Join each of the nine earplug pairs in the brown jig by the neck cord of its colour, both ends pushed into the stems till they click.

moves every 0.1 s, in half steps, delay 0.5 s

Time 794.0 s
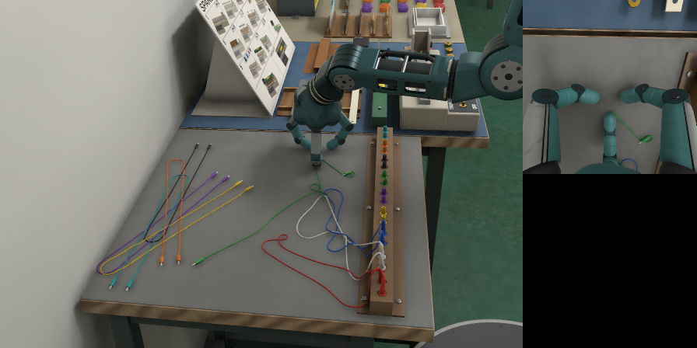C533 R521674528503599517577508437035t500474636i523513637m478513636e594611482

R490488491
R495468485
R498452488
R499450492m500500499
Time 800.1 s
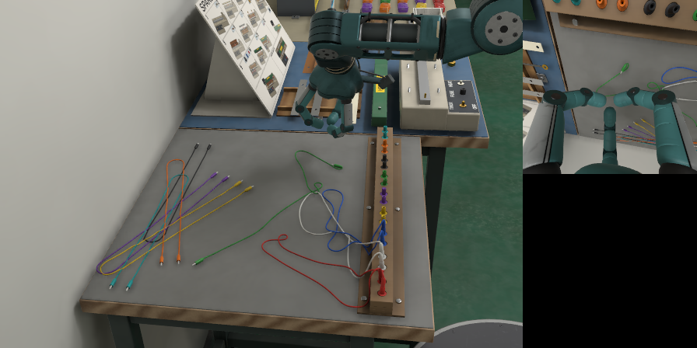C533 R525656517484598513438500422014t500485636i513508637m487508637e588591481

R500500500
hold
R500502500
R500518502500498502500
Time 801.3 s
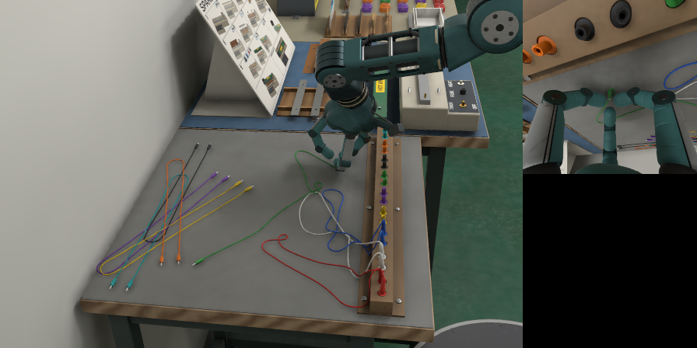C533 R529672514478597511416488447014t500485636i513508637m487508637e587591482

Rt500504501i496498501m504497500
Rt500504501
Rt500504501i496498501m505497500
Rt500499500i496498500m505497500
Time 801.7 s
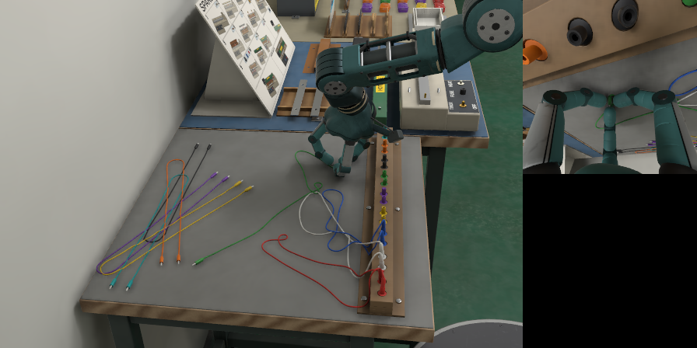C533 R529674514478597511417487446013t500485636i513507636m487508637e585590483

Ri500500499
Rt500502499i498499499m501499499
Rt500505498i496497497m503498497
Rt500507497i493496495m506497496
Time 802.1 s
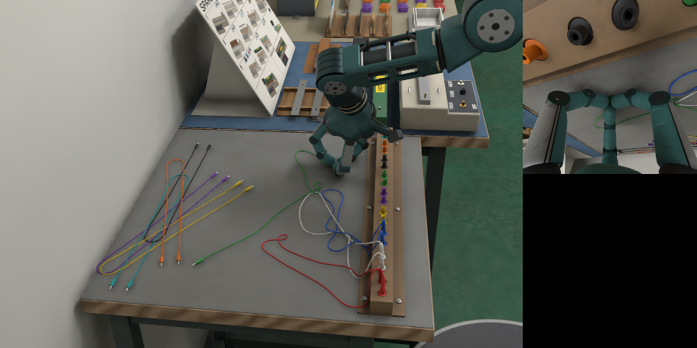C533 R529674514478597511417487446006t500489637i509505636m490506637e585590483

Rt500506496i492495494m506496495
R502504500t500506496
hold
hold
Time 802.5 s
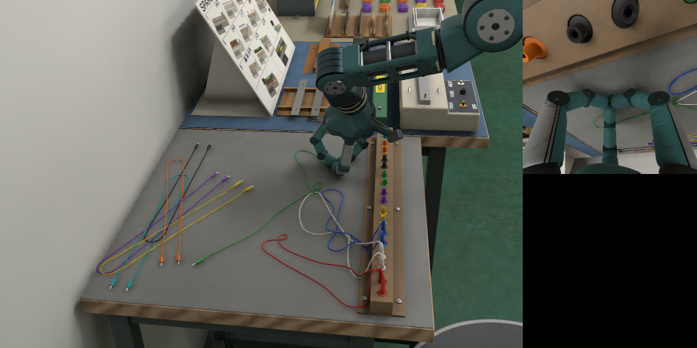C533 R528674514478597511417487446004t500488637i509505637m493504636e585590483

hold
R502496500
R502484500
R502472500
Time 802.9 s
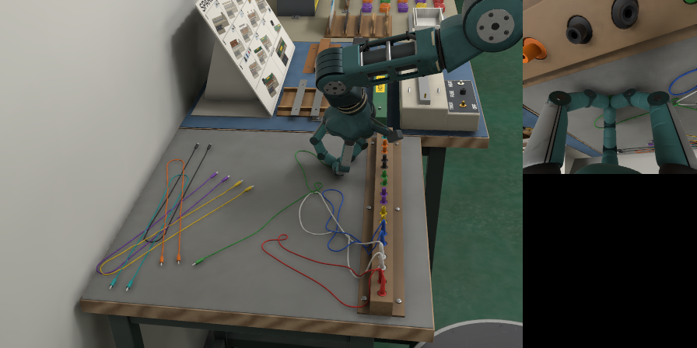C533 R528674514478597511417487446003t500490637i509505637m493504636e585590483

R500462500
R500450500
R500442500
R500450500
R498462500
R500480500
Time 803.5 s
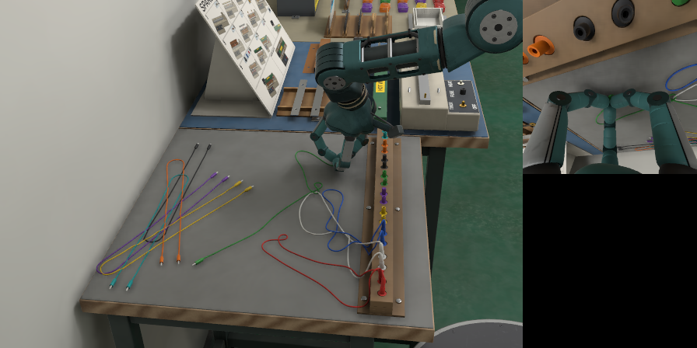C533 R529671514478597511417488446002t500490637i509505637m493504636e587591482

hold
hold
hold
R504494497497514505500
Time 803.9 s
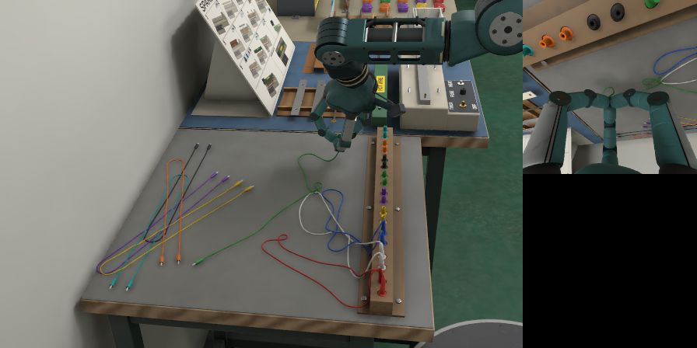C533 R529660514478597511417487446002t500490637i509505637m493504636e590591481

R509488492492532512500
R516492487485556517500
R523496482477576522500
R527498479472586525500
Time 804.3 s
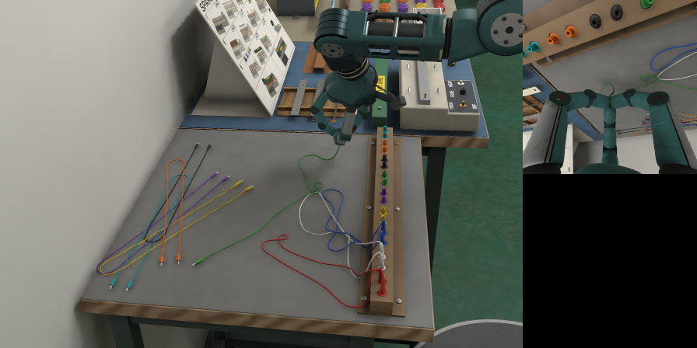C533 R529657514478597511417488446002t500490637i509505637m493504636e590591481

R527498479465590524500
R527498479461592519500
R527498479458592513500
R527496479455592508500
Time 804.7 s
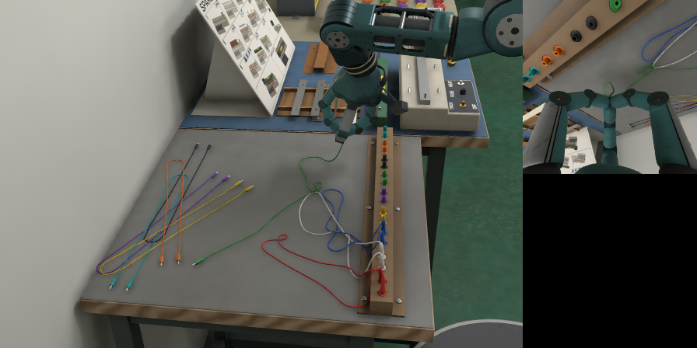C533 R531655511472595511406475476002t500490637i509505637m493504636e593592481

R525496480454592504500
R525498480453592500500
R525498480452590494500
R525498480453590487500
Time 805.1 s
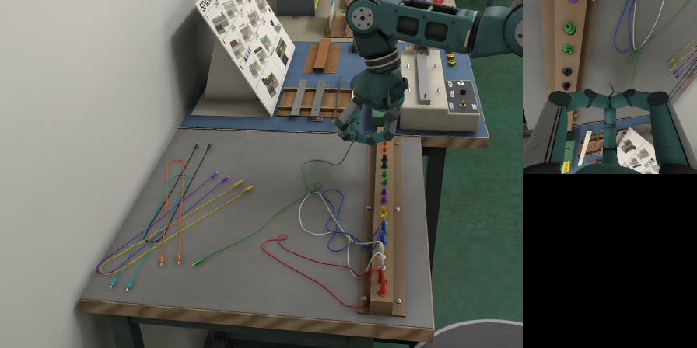C533 R537655507464593509419464547002t500490637i509505637m493504636e601593480

R525498480455590483500
R525498480458590477500
R523498480461590470500
R523496480466588465500
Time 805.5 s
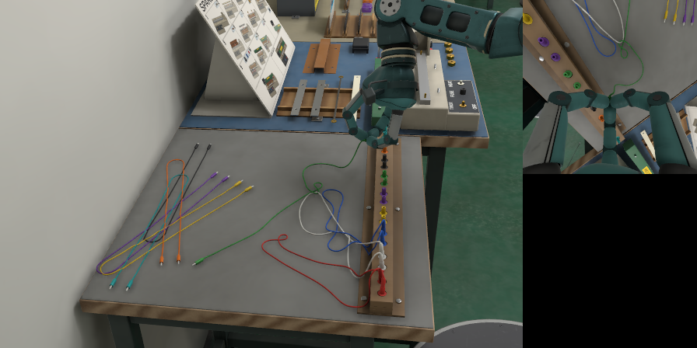C533 R543654502466594501473489596002t500490637i509505637m493504636e607593477

R523496480469586459500
R521498480471586450500
R519498481477582445500
R519498483483576446500
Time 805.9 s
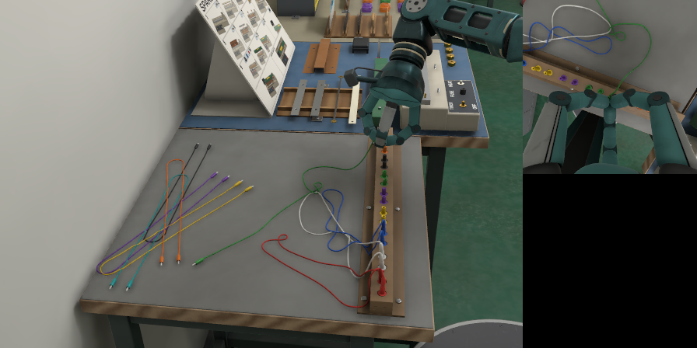C533 R548654497478597489541520589002t500490637i509505637m493504636e612593472

R518500485490566451500
R512508488494546464500
R507516493496528478500
R504512497498514488500
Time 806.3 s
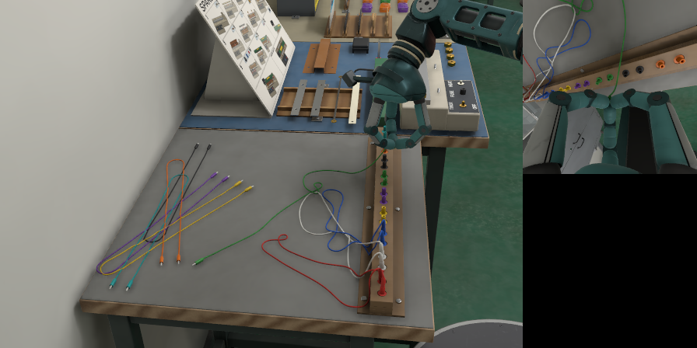C533 R554653493499597474591512540002t500490637i509505637m493504636e616592468

hold
hold
hold
R477510498502498502500
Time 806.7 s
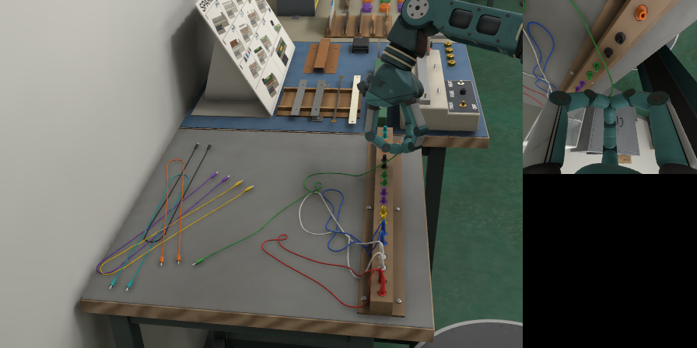C533 R557654490516592464598482499002t500490637i509505637m493504636e617592469

R459522497
R464534500
R480542501
R492534499
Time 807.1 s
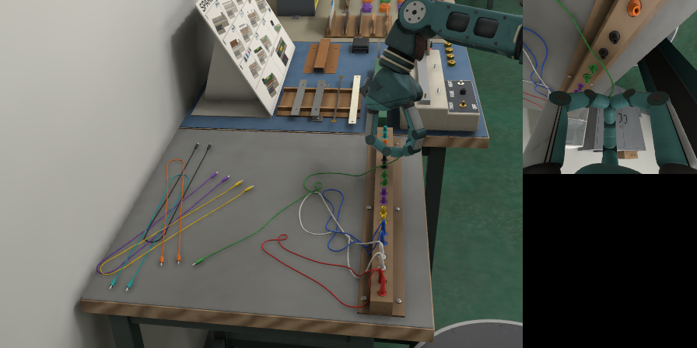C533 R557655490518591463598479495002t500490637i509505637m493504636e616592470

R500520498
R502514500
R504514499
R502518500
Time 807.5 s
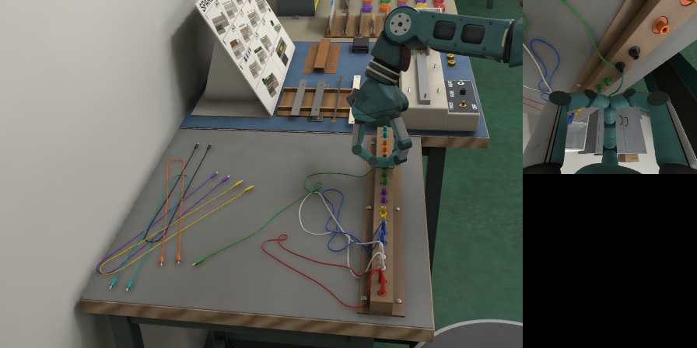C533 R551661489518591464598479496002t500490637i509505637m493504636e613593473

R502520500500500500500
R501518504
R501516506
R498508511
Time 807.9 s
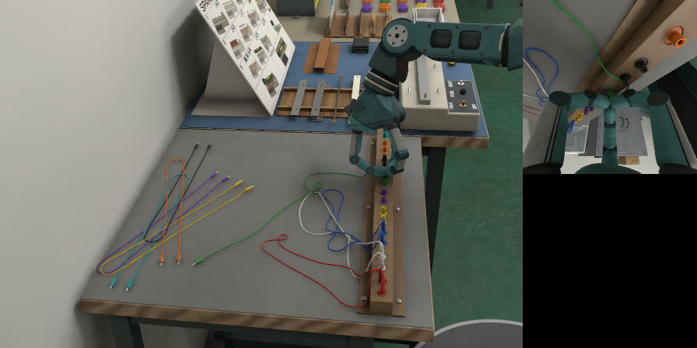C533 R550665489517592463598480496002t500491636i508505636m493504636e611593474

R496506513
R494506515
R493504517
R494504515
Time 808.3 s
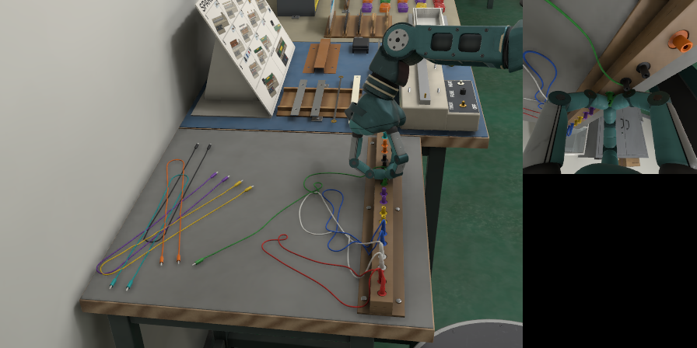C533 R550667489517592464598481496001t500490635i508505635m494504635e611593474

hold
hold
Rt500507496i492495495m508495494
Rt500512492i486492489m514492488
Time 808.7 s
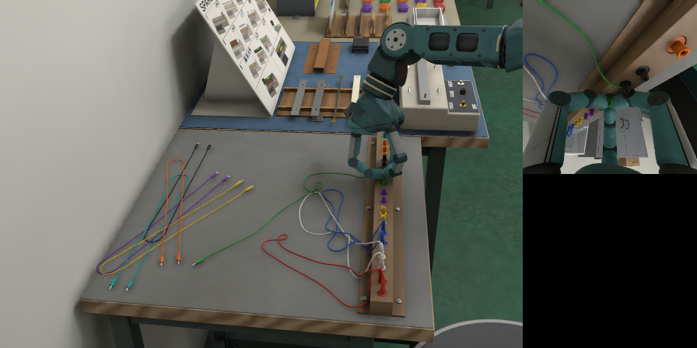C533 R550667490517591463598480496001t500490636i508505635m493504635e610593475

Rt500515488i481489483m518490482
Rt500515488
R497500509
R501498504
R502492500
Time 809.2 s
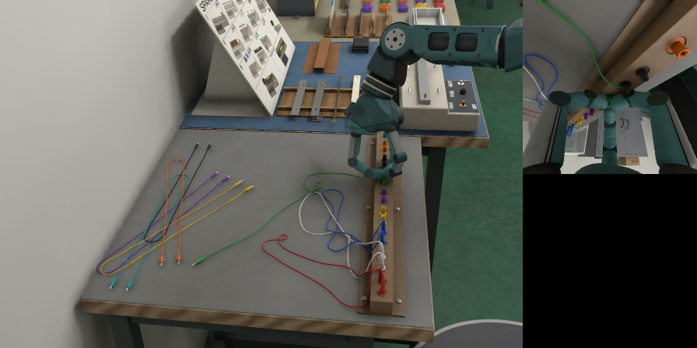C533 R550667490517591463598480496001t500490636i508504635m493504636e610593475

R503486495
R503476495
R504470497500498502500t500512491i484491487m514492487
R502470500502484514500t500511493i486492489m512493489
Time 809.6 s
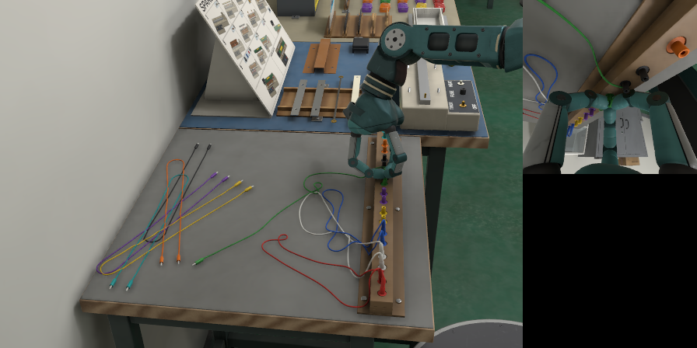C533 R550667490517592464598480496000t500491635i508505635m494504635e610593475

R500476502504466526500
R503486504509454531500t500512492i485491488m513492488
R503496506512448536500t500513490i483490485m515491485
R503500504514444536500t500515489i481489483m516490483
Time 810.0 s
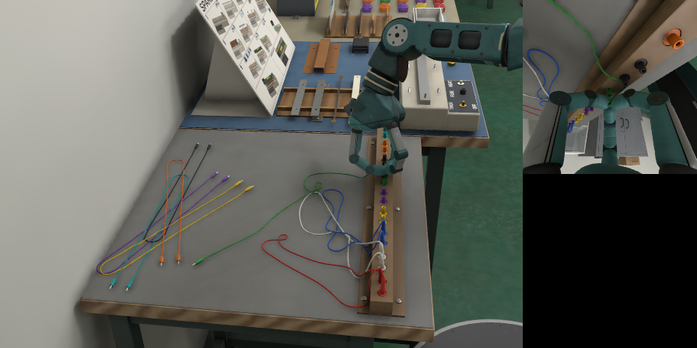C533 R550664489517592464598480496000t500491635i508505635m494503635e612593474

R503500504518442534500t500515488i480489482m517490482
R503500504520442533500
R501502504521444531500
R501502506525444528500
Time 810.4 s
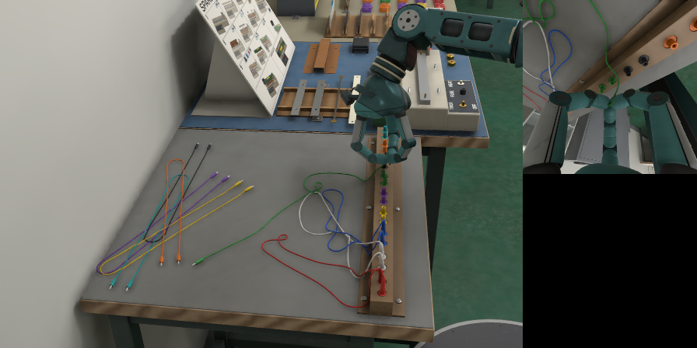C533 R550658490509595471598496517000t500491636i508505635m494503636e615592471

R503502504524446524500
R503500504521456519500
R501500504516468513500
R498500502509482507500
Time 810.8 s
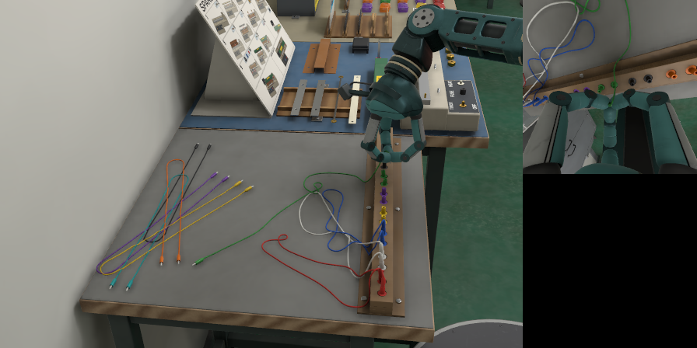C533 R551658491493598484580515557000t500491636i508505635m494503636e618592467

Rt500514490i482490485m516491484
R500500500t500511492i485492488m512493488
hold
hold
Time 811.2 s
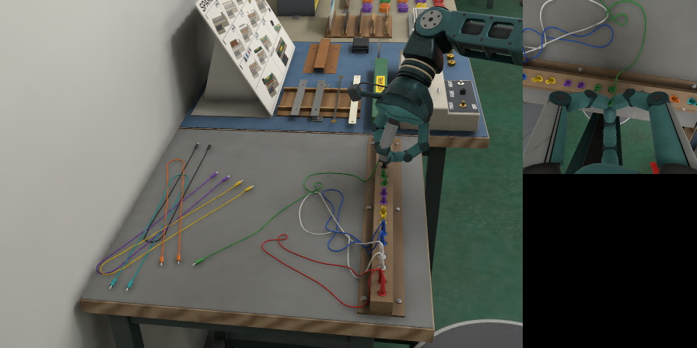C533 R551659492478598496549515586000t500491636i508505635m494503636e619591465

hold
R490508502501500506500
R483516505502500510500
R487520504501502508500
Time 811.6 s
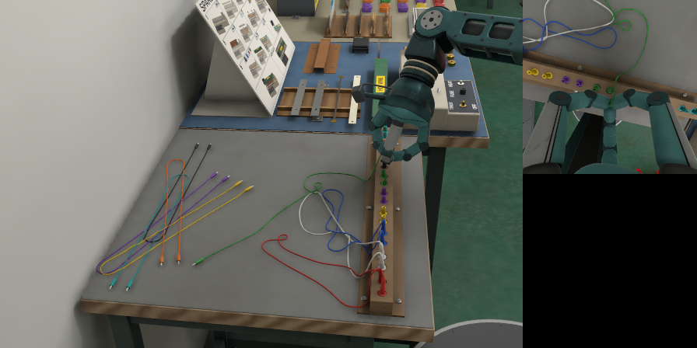C533 R550659492476597498542513590000t500491636i508505635m494503636e619591465

R496518503
R500514500
R500510498
R502506498
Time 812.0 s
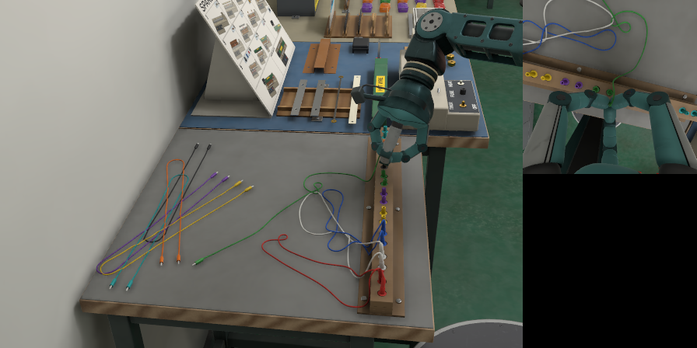C533 R550659492474597498542513590000t500491636i508505635m494503636e619591465

R504506497
R503506495t500513491i484491486m514492486
R503506495t500514489i482490484m516491484
R504508497t500516488i480489482m517490482
